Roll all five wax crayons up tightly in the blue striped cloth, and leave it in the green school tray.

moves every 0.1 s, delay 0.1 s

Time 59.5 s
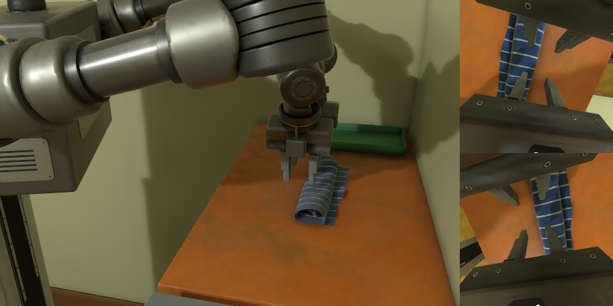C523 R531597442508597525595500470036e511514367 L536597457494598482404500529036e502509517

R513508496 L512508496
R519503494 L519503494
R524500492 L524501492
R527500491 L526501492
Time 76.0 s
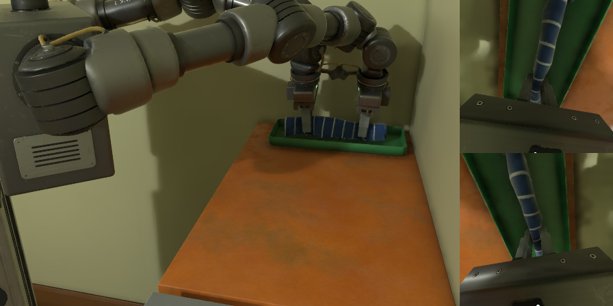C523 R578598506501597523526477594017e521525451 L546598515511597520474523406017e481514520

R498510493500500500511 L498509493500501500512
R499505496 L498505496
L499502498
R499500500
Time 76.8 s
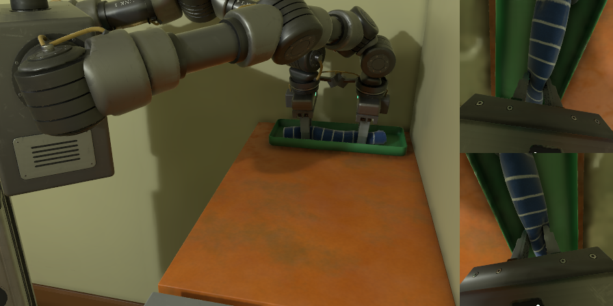C523 R577600504501597523526477594028e522525448 L545600512511597520473523406029e481515519

hold
hold
hold
R499500500
hold
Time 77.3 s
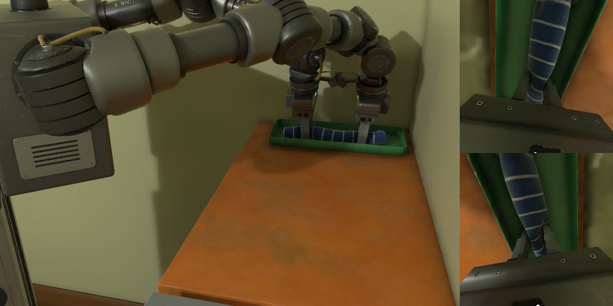C523 R577600504501597523526477594028e522525448 L545600512511597520473523406029e481515519

hold
hold
R500498500500500500506 L500498500500500500506
R500496500500500500520 L500496500500500500519
R500495500 L500495500
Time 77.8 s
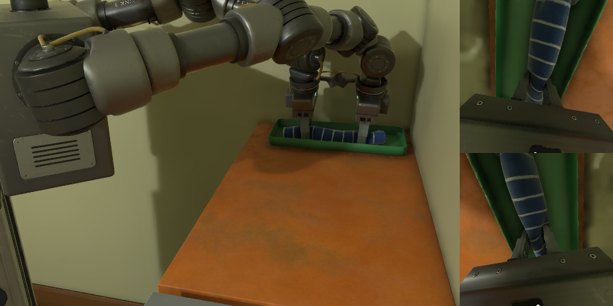C523 R577600504501597523526477594030e522524448 L545600513511597520473523406029e481515519

R499494499 L499495500
R499491498 L499492499
R500487497 L499488498
R499485497 L498484497
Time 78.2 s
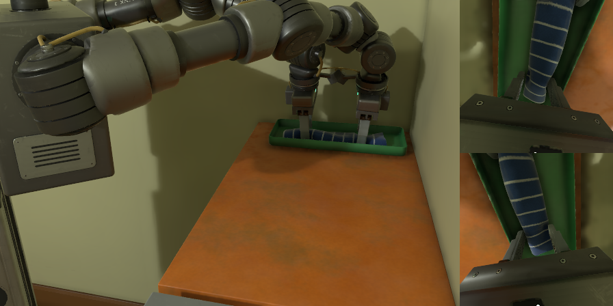C523 R577597503501597523526477594048e523522448 L545598512511597520473523406048e481513519

R499482496 L497481496
R500474494 L496475495
R500467492 L496467493
R500462490 L495462492
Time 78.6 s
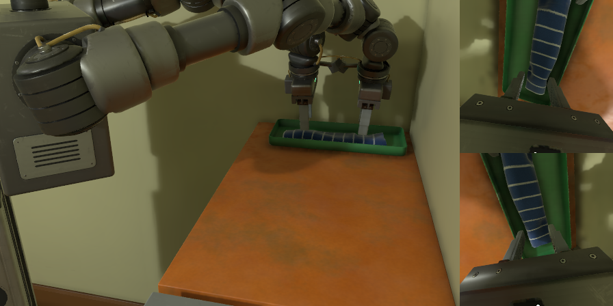C523 R577588501501597523526477594048e522514445 L544588510511597520473523406048e479506518

R499461490 L495461491
R499468492 L496468493
R499478495 L498478495
R500489498 L500489498e495491494
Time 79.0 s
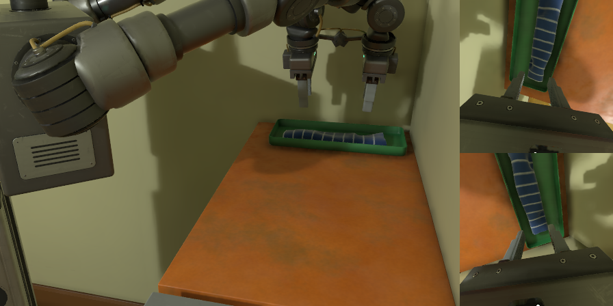C523 R577574498501597523526477594048e521507443 L542575507511597520473523406048e476500515

L500496500
hold
hold
hold
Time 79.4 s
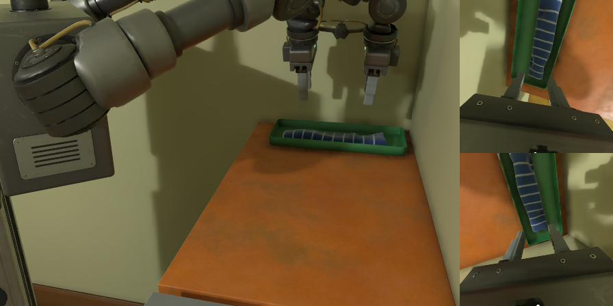C523 R577572497501597523526477594048e520505443 L542572507511597520473523406048e475498513

hold
hold
hold
hold
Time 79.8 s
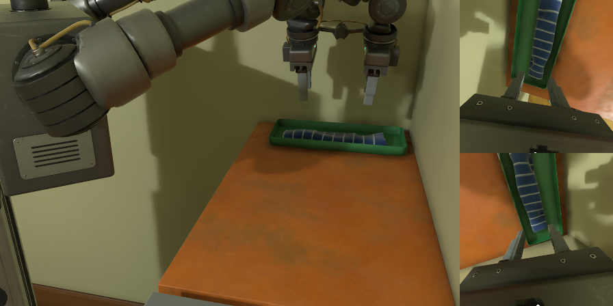C523 R577572497501597523526477594048e520505443 L542572507511597520473523406048e475498513

hold
hold
hold
hold
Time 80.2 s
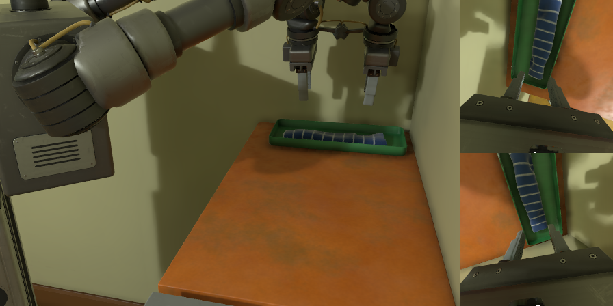C523 R577572497501597523526477594048e520505443 L542572507511597520473523406048e475498513

done
